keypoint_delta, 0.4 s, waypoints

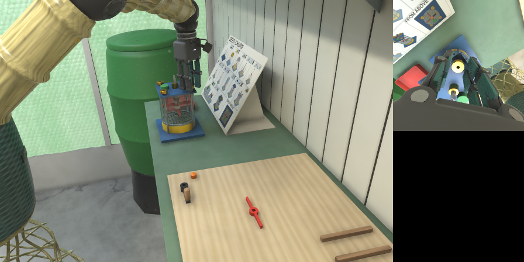R -44 361 1023, 0 100 0, -63 0 -77, 32. Base. Camera 555, -3 47 88, 100 6 0

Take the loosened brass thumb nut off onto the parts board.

R500499500496500479505501523 B500500500
